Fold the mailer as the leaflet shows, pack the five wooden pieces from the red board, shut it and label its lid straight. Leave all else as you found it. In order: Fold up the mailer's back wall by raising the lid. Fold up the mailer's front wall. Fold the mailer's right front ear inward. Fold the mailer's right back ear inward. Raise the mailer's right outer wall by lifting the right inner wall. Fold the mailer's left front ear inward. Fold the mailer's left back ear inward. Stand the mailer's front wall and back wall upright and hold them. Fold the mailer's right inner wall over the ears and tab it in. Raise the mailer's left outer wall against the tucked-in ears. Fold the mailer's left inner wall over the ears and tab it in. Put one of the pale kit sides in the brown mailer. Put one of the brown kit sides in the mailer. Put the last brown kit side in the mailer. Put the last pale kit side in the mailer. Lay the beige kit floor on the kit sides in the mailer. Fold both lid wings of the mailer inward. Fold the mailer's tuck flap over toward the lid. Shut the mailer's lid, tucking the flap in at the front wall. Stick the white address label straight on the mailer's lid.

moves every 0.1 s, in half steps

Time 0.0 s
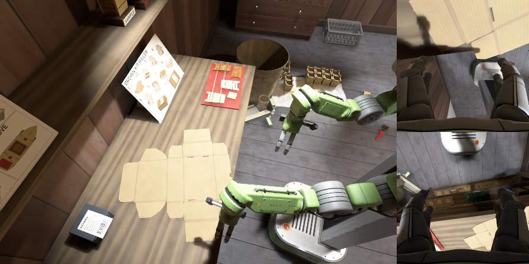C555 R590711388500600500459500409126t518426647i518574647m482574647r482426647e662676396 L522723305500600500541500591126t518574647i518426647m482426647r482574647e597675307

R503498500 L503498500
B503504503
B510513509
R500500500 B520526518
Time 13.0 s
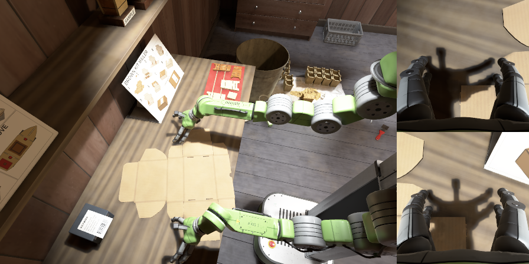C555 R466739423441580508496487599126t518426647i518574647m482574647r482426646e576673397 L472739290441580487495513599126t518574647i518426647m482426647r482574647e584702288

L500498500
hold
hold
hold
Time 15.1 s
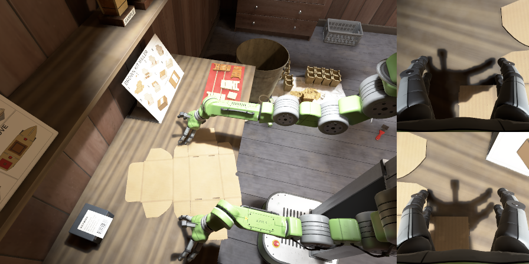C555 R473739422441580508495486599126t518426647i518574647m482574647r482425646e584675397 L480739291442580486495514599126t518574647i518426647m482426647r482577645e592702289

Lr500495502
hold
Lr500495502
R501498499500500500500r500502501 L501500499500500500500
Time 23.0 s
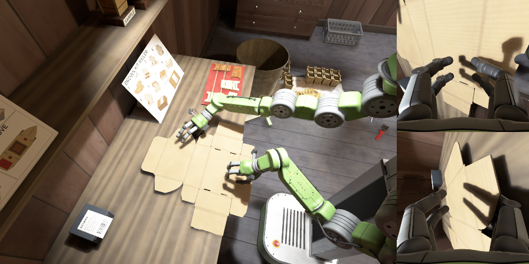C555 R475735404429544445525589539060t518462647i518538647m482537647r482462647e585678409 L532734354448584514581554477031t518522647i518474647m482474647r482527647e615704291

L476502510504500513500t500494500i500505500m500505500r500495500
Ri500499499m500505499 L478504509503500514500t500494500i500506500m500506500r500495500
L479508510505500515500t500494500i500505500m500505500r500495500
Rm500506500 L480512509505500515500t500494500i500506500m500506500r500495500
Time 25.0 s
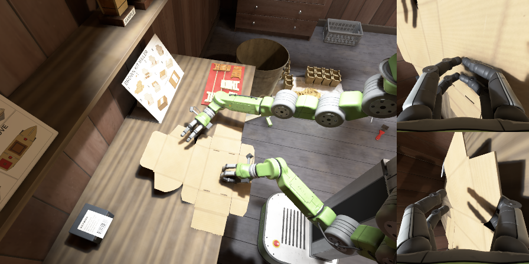C555 R479728401432531434495588547062t518462647i518540647m482543647r482462647e586681410 L524743358429568520565573482000t518506645i518490647m482488648r482500644e618710288

R518474490515476525500i500496499m500494499 Lt501510504r500523507
R521476490515476525500i500496499m500494499 Lt501510504r500524507
R522474491516476524500i500496500 Lt501511504r500525507
R524476490516476524500m500494500 Lr500526506
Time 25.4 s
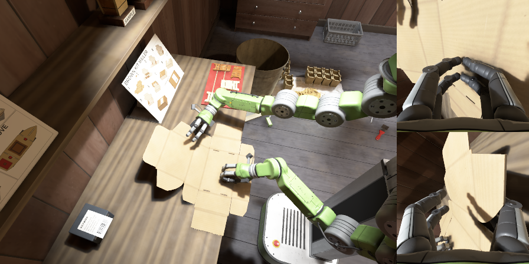C555 R484723399438528426471579554061t518462647i518539646m482540647r482462647e587682411 L523743358429568520565574481001t518507645i518490647m482488647r482502644e618710288

R524476490516476524500m500494499 L501526499t501512504r500528506
R524480490519476524500i500496500 Lr500529506
R525480491519476524500 Lt500512504r500529506
R527482490517476522500 Lt500513504r500530506
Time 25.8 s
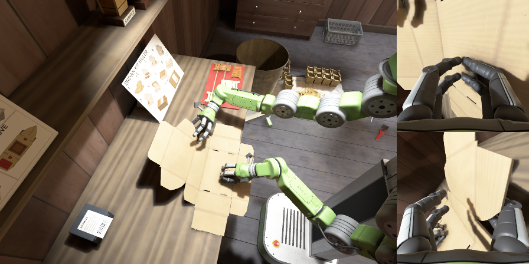C555 R490718398446527420449564557060t518462647i518538646m482538646r482462647e589683412 L523742358429567520565574481002t518508646i518490647m482489647r482505645e617710288

R529482490519478524500m500495500 Lr500531506
R532482489520480525500 Lr500531506
R535484489520480525500m500496500 Lr500531506
R535486489520480525500 Lr500532506
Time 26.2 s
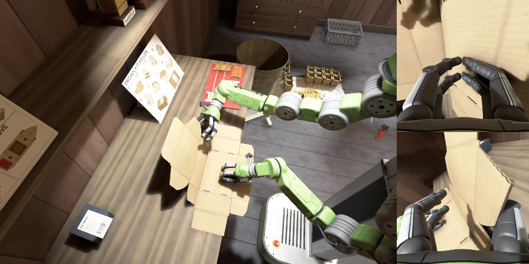C555 R496715396453530417430545556058t518462647i518536646m482537647r482462647e592685410 L523742358429567520565574481004t518510646i518490647m482490647r482506646e617710288

R535488489520480525500i500499501 Lt501511504
R534490491517482522500 Lr500532506
R521494495510488515500i500500501m500497500 Lr500533505
Rm500498500
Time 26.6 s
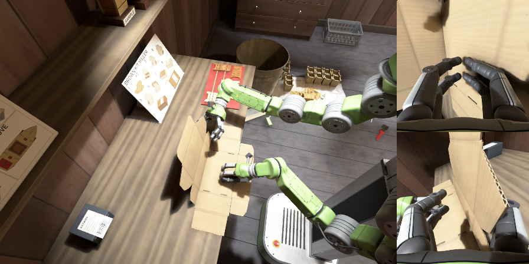C555 R503713394457533416418526551058t518462647i518536647m482537647r482462647e596688409 L523742358429567520565574481005t518511647i518490647m482490647r482508647e617710288

Ri500501500
Lr500533505
Rm500499500
R503498497503498500500 Lr500534505
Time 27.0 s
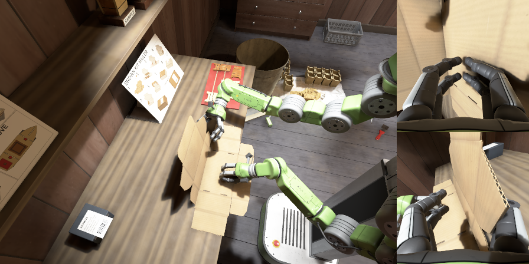C555 R503713394458532415418526551060t518462647i518538647m482536647r482462647e596687409 L523742358429567520565574481005t518511647i518490647m482490647r482508647e617710288

R515496495511494508500 Lr500534504
R530496492522488518500i500500499m500500499
R537498491527486521500 Lr500534504
R537498491527484521500 Lt501509503
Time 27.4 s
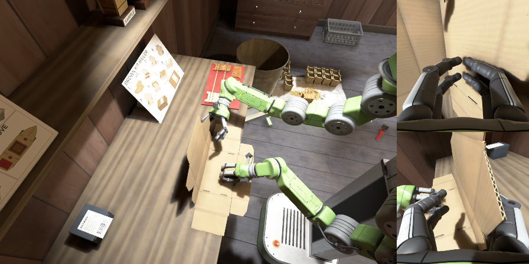C555 R508713393460539417413511547060t518462647i518538646m482537646r482462647e600690407 L523742358429567520564574481005t518511647i518490647m482490647r482508647e617710288

R538500492527484521500 Lr500535504
R539502494527482521500
R541504492526482519500
R544508492524482521500
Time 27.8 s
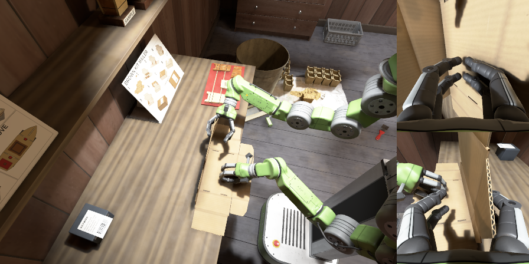C555 R517713392463549421407489536060t518462647i518538646m482538646r482462647e606693403 L523742358429567520564574481005t519511647i518490647m482490647r482508647e617710288

R547512492524482521500m500500501 Lt500508503r500535504
R547514492524482521500m500499501 Lr500536504
R545518493524480521500
R545522493523478519500i500500501m500496500 Lt500507503
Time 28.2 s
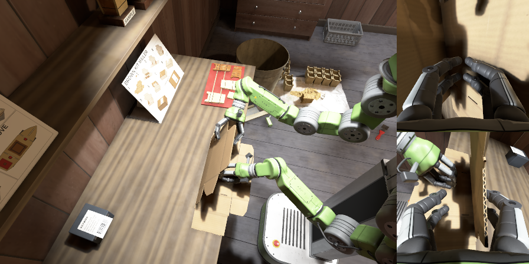C555 R527717390465558426407468520060t518462647i518538646m482540647r482462647e614698399 L523742358429567521564574481005t518511647i518490647m482490647r482508647e617710288

R544528495520478519500
R544532495517478522500 Lt500507502
R540536496516478524500i500499500m500496500 Lt501506502r500537504
R534536496515478522500m500495500
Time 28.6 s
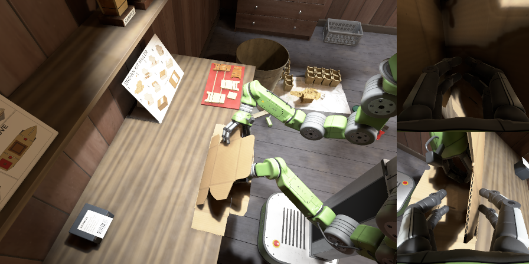C555 R536723389466562430413451499060t518462647i518539647m482540647r482462647e621703395 L523742358429567521564574481005t518511647i518490647m482490647r482508647e617710288

R521524498510486513500
R504506501503496503500m500495499 Lt500506502
R486488503493508490500
R472472503487518479500 Lt500505502r500538504
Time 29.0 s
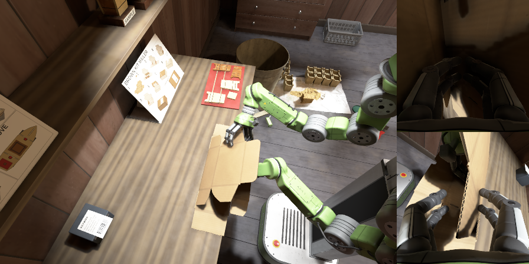C555 R538725389466563430414448495060t518462647i518538647m482538647r482462647e623703395 L523742358429567520564574481005t519511647i518490647m482490647r482508647e617710288

R462464505483522475500
R459466508483522475500
R455470509480522478500 Lt500505501
R455474509478520479500m500499500
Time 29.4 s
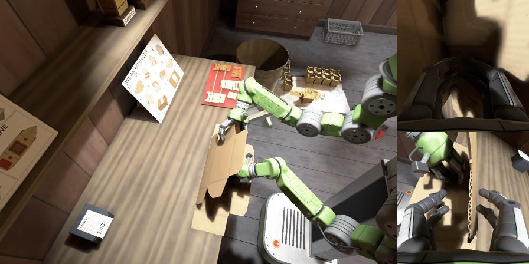C555 R529718391466559427407465515060t518462647i518538647m482536646r482462647e615698399 L523742358429567520564574481004t519511647i518490647m482490647r482508647e617710288

R455480509476520479500 Lt500504501r500539504
R455484509476520479500m500500499
R456490511476520479500m500501500
R456492511477518478500
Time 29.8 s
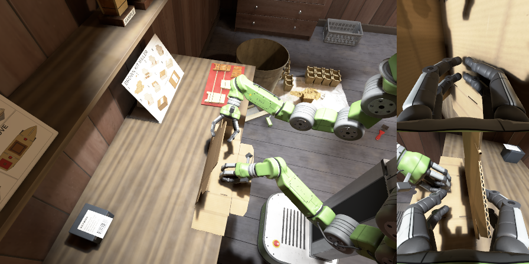C555 R519714393464551422407485533060t518462647i518538647m482536646r482462647e607693403 L523742358429567520565574481005t519511646i518490647m482490647r482508647e617710288

R459494511476518479500
R461496509476518482500m500501501
R462500508474518481500 Lt500503502
R463500509474516481500m500501500
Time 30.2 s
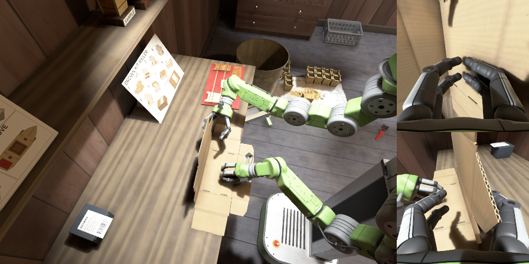C555 R511713395461541418411506545060t518462647i518538647m482538647r482462647e601689407 L523742358429567520565574481005t519511647i518490647m482490647r482508647e617710288

R463502509476516479500 Lt500503501
R465504511476516479500
R465506508477518478500
R465508508480520475500 Lt500503501
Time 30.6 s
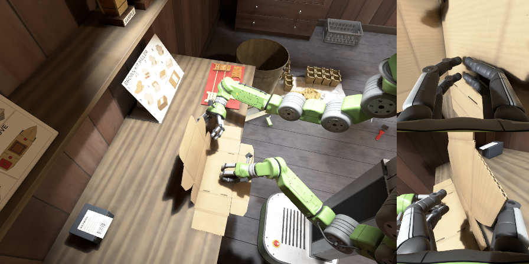C555 R503713397458532415419529551060t518462647i518538647m482538646r482462647e595685411 L523742358429567520565574481004t519510647i518490647m482490647r482508647e617710288

R465510508483520475500
R466512509483518475500 Lt499502501r500540504
R466512509481518476500
R473510513483518478500
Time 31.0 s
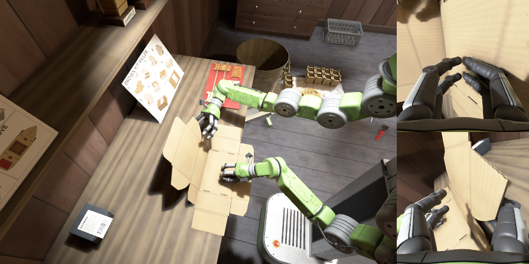C555 R495715399452529417434551555060t518462647i518538647m482538646r482462647e590681413 L523742358429567520565574481004t518510647i518490647m482490647r482508647e617710288

R499498535490512485500 Lt500502501
R528484560
R542476571
R541478567
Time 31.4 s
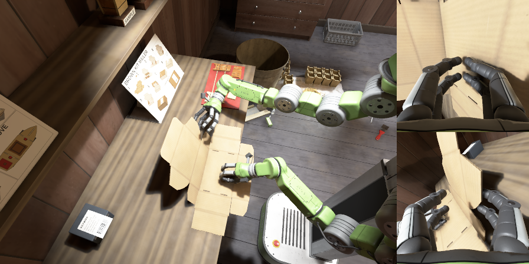C555 R499713409450528418441558556060t518462647i518538647m482538646r482462647e592679418 L523742358429567520565574481004t518510647i518490647m482490647r482508647e617710288

R525486541
R509496514
hold
Lt501502501
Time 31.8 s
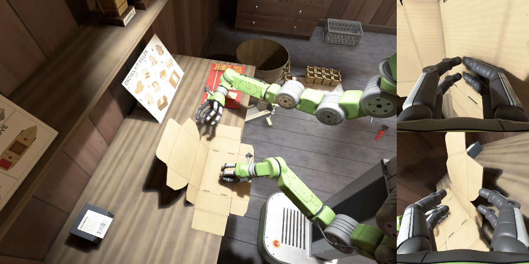C555 R502711415450528418441558556060t518462647i518538647m482538646r482462647e593678421 L523742358429567520565574481004t518510647i518490647m482490647r482508647e617710288

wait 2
R499500499
hold
R499502499
hold
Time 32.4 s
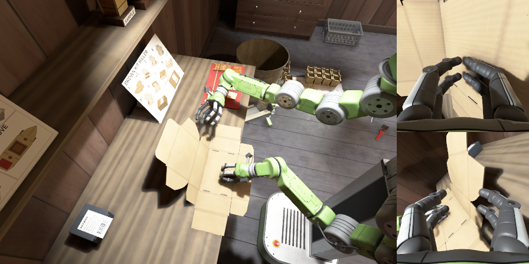C555 R502712415450528418441558556060t518462647i518538647m482538646r482462647e593678421 L523742358429567520565574481004t519510647i518490647m482490647r482508647e617710288

hold
Lt500501500
R518502498506498500500t500495500i500505500m500505500r500495500 L507522496505492491500r500541504
R551504496517494502500 L506506497512482484500
R575504494530490504500m500504500 L503494497519472477500
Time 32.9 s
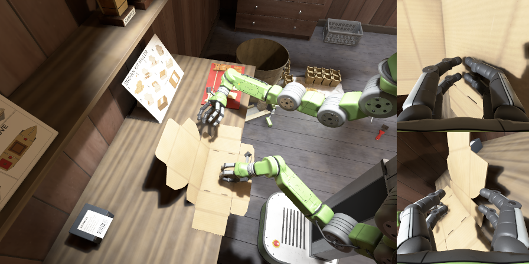C555 R506712415451533419439554558066t518459647i518541647m482541646r482459647e597680418 L523741358431570518569571486005t519511647i518490647m482490647r482513648e616709290

R580500491538484503500 L501492496525466474500t500499500r500536503
R576500490543482505500 L496492496526464473500r500530503
R571502490545482505500 L491494497526462470500r500524502
R570506487547480503500 L486494497525462468500r500518502
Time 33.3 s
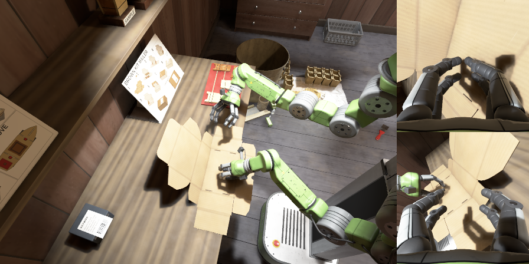C555 R523713413458555428431533565069t518457647i518543647m482543646r482458647e609685410 L521738358442580515581556517004t519510647i518490647m482490647r482527650e610705295

R569508483547480503500 L484494499525464468500r500512502
R566512475547480503500 L482494499525464471500r500505502
R562516465545480505500 L482494499525462471500r500498501
R556520454545480505500 L480492498525462471500r500492500
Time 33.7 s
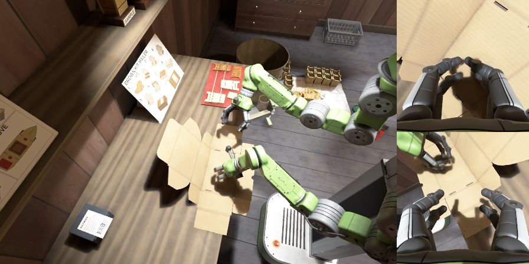C555 R537717409464576445422508562069t518457647i518543647m482543646r482458647e620689399 L518737358456589516582532547004t519510647i518490647m482490647r482535652e602701300

R547524445547482503500e547536442 L480492498525464471500r500480497e478484509
R541526440547482503500 L479492496525464471500r500480495
R538526437547482503500 L480492495525464471500r500484496
R537526438545480502500 L480490498523464473500
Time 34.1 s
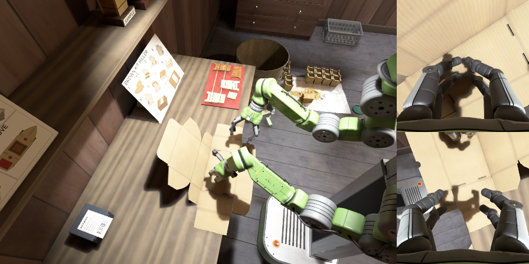C555 R546722397467589470415486551069t518457647i518543647m482543646r482458647e631696387 L514736358471593523570504572004t519510647i518490647m482490647r482514648e594696302

R537530438544482503500 L480494498523464473500r500496499
R533534440545482505500 L480496498523466473500
R529540441545482505500 L482498496523466473500
R521548443538484503500 L482502496523464473500
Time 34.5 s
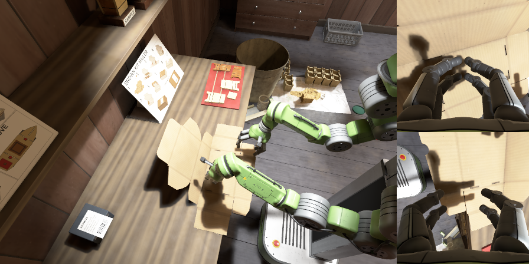C555 R552730385466594497410469531069t518457647i518543647m482543646r482458647e643704380 L510735358483593533547478586004t519510647i518490647m482490647r482510647e587692302

R514562445528490502500 L484508496523464473500
R506566453516494501500 L489520497519470477500
R501560465 L494532497514482486500
R500542477 L497536500506492494500
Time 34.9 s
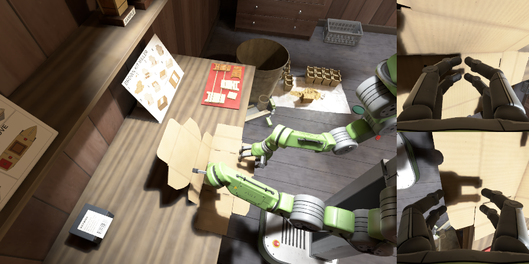C555 R554743376465593509409464522069t518457647i518543647m482543646r482457647e648708380 L507739358491590543523460589004t519510647i518490647m482490647r482510647e583691301

L501530501501498499500
L503522500
R503500500 L504526499
L504526501m500495503
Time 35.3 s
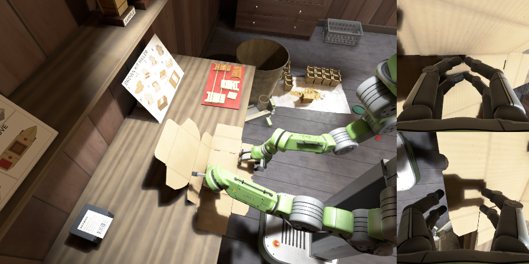C555 R554745374465593508409464522069t518457647i518543647m482543646r482457647e648709380 L506743357491590544521459589004t519510647i518490647m482497643r482510647e583692300

L506522503m500491505
L506522503m500489505
Li500499500m500487506
Li500498500m500485507r500498499
Lm500483508
Li500498501m500481508
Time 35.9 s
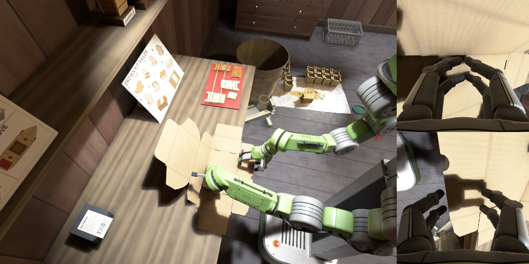C555 R554745374465593508409464522069t518457647i518543647m482543646r482457647e648709380 L506743357491590544522459589003t519510647i518491646m482498643r482511647e582692300

R499500504 Lm500480508
Lm500478509
Lm500476509r500499500
Lm500475510
Lm500473510
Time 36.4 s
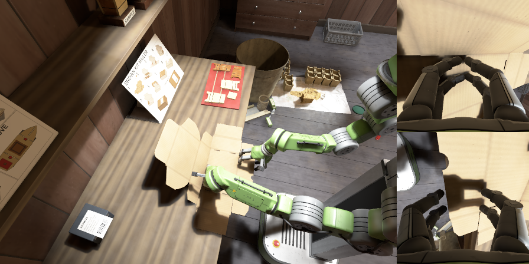C555 R554745375465593508409464522069t518457647i518543647m482543646r482457647e648709380 L506743357491590544521459589004t519510647i518490647m482497643r482511647e582692300

R497500500 Lm500472510
R489500503 Lm500471509
R477500506 Li500501500m500470509
R473500508 Lm500468509
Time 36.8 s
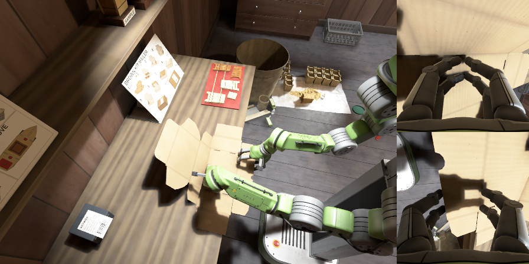C555 R552745375465593508409464522070t518457647i518543647m482543646r482457647e646709379 L506743358491590544521459589005t519510647i518489647m482496644r482511647e582692301

R475500506 Lm500467509
R482496505 Lm500466509
R489490503t500505500i500495500m500495500r500505500 Lm500465509
R489468503t500511500i500488499m500487499r500513499 Lm500464508
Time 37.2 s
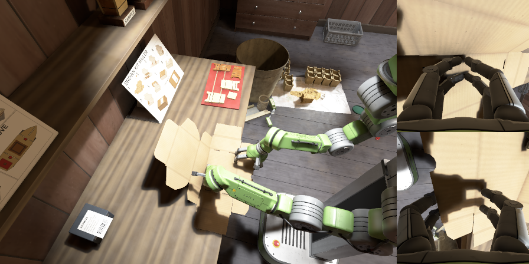C555 R549745376466594508409465521075t518451647i518542647m482542646r482457647e643709379 L506742358491589544521459589004t519510647i518490647m482495645r482511647e582692301

R483450503500502500500t500518499i500480497m500480497r500520497 Lm500463508
R473444505500502497500m500483497e455486495 Lm500462508e507508498
R462444505t500509499i500495499m500496499r500507499
R453452508499500496500t500501500i500506501m500506502r500498501 Lm500462507
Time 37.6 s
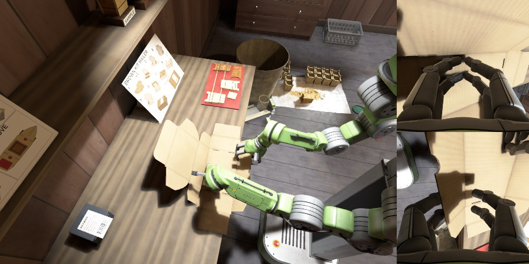C555 R545734377467594508409466522044t518465646i518524644m482524644r482469646e636706379 L506742358490589544521459588004t519510647i518490647m482494645r482510647e582691301

R449460510499500496500t500495501i500510502m500511503r500496501 Lm500461507
R445468511t500494501i500510502m500510502r500498500 Lm500460507
R441474513500502497500t500496500i500508501m500508501r500500499
R439484514t500497500i500506501r500501500 Lm500459507
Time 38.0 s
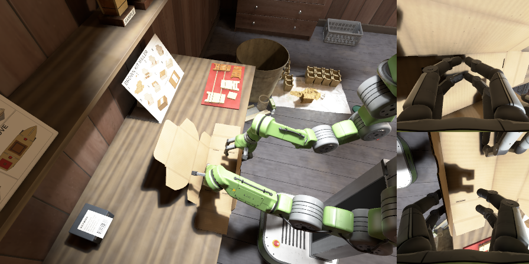C555 R534728380470595507408469522063t518456647i518535647m482535647r482457647e622701378 L506742358491589544521458588004t519510647i518490647m482494645r482510647e582691301

R438496513499500499500i500505500m500504500r500502500 Lm500459507
R441510513499500499500m500503500 Lm500458507
R448518511500500497500t500501500m500503500r500504500
R468514508t500504500i500497500m500498500r500510500 Lm500458507
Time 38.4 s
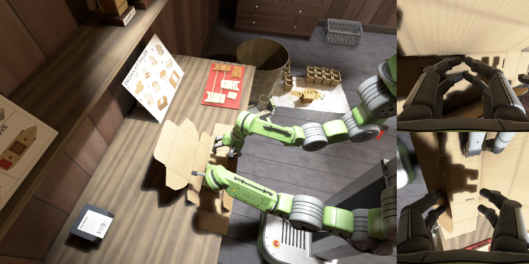C555 R522729382472596507407471523071t518453647i518540647m482539647r482454647e611697379 L506742358491589544521458588004t519510647i518490647m482493645r482510647e582691301

R493506502t500507500i500493499m500493499r500514499 Lm500457507
R524490495500500503500t500509500i500492499
R548480488501500504500t500508499i500495499r500512499
R563486483501500504500t500505499i500496499m500496499r500508499 Lm500456507
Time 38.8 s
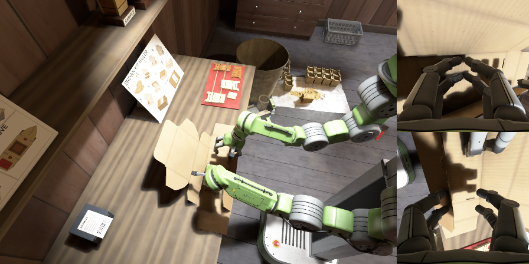C555 R526728382471595507407470523056t518461647i518533646m482533646r482464646e614698379 L506742358491589544521458588004t519510647i518490647m482493645r482510647e582691301

R569500483501500504500t500504500i500496500m500496500r500506500
R566516483500500503500t500499501i500506501m500506501r500495501 Lm500455506
R561526486500500503500t500493501i500512501m500512501r500487501
R537520491t500493500r500487500 Lm500455506
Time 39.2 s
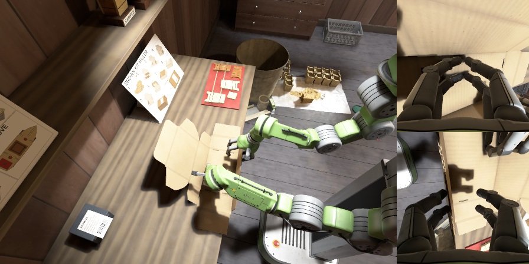C555 R539730378468594508408467523059t518462647i518536646m482536647r482463647e629702378 L506742358491589544521458588004t519510647i518490647m482493645r482510647e582691301

R514508497r500493500
Rr500499500
L507530493m500456506
hold
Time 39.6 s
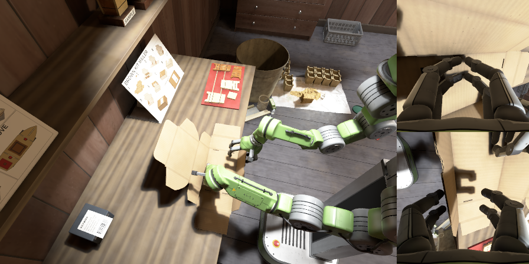C555 R541731378468594508408467522070t518457647i518543646m482543646r482457647e631703378 L506742359491589544521458588004t519510647i518490647m482492645r482510647e582691301

hold
R500502497
R499502496
hold
hold
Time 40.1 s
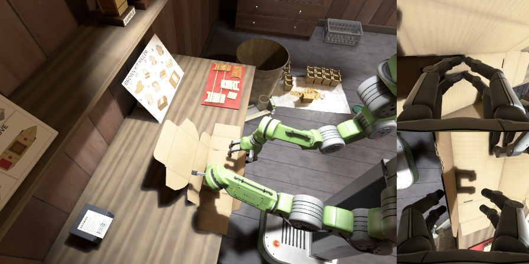C555 R541731378468594508408467522070t518457647i518543646m482543646r482457647e631703378 L506742359491589544521458588004t519510647i518490647m482492645r482510647e582691301

Lm500457507
hold
R508510500496498496500 L508514491494500500500
R521530501488496486500 L513486490486500500500
R534544502484496479500 L527472484480502500500m500459506
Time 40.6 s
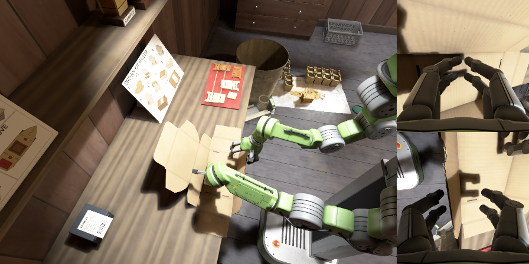C555 R544735378474597502406475522070t518457647i518543646m482543646r482457647e632703379 L507739358491592539520464591004t519510647i518490647m482475651r482510647e583690301

R538548503481496479500 L545476476479502499500m500468503e527498501
R533536501486496483500 L560488469479502499500m500485501
R517516500493498490500 L566494466479502499500m500501500
L567502470479502499500m500528497
